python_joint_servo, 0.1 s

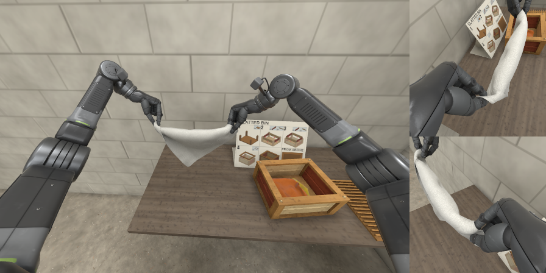R joints 84 32 -59 79 94 -77 20, 540 -78 379, -28 34 -90, 83 55 -5, 0, tips 15 40 125, 24 50 125, 3 45 125, -10 43 56, -22 42 51. L joints 84 29 -38 50 88 -104 -17, 563 228 389, -36 -21 -91, -67 74 9, 0, tips 16 -39 125, 24 -51 126, 2 -47 125, -10 -43 56, -22 -42 51. Torso joints 364. Base. Head 3 35. Camera 84 5 672, 81 4 -59, 5 -100 0
right.servo_j([1.471, 0.567, -1.031, 1.379, 1.641, -1.340, 0.358])
right.gripper.move(0.000)
right.move_thumb(0.015, 0.040, 0.125)
right.move_index(0.024, 0.050, 0.125)
right.move_middle(0.003, 0.045, 0.125)
right.move_ring(-0.010, 0.043, 0.056)
right.move_little(-0.022, 0.042, 0.051)
left.servo_j([1.460, 0.511, -0.666, 0.881, 1.533, -1.808, -0.293])
left.gripper.move(0.000)
left.move_thumb(0.016, -0.039, 0.125)
left.move_index(0.024, -0.051, 0.126)
left.move_middle(0.002, -0.047, 0.125)
left.move_ring(-0.010, -0.043, 0.056)
left.move_little(-0.022, -0.042, 0.051)
torso.move(0.364)
base.move(0.000, 0.000, 0.000)
head.move(0.050, 0.618)

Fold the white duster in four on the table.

right.servo_j([1.550, 0.510, -1.059, 1.323, 1.623, -1.431, 0.247])
right.move_thumb(0.017, 0.062, 0.116)
right.move_index(0.021, 0.039, 0.121)
right.move_middle(0.005, 0.037, 0.119)
left.servo_j([1.383, 0.526, -0.630, 0.886, 1.564, -1.773, -0.251])
left.move_thumb(0.017, -0.062, 0.116)
left.move_index(0.020, -0.038, 0.121)
left.move_middle(0.005, -0.038, 0.120)
left.move_little(-0.021, -0.042, 0.051)
head.move(0.052, 0.617)
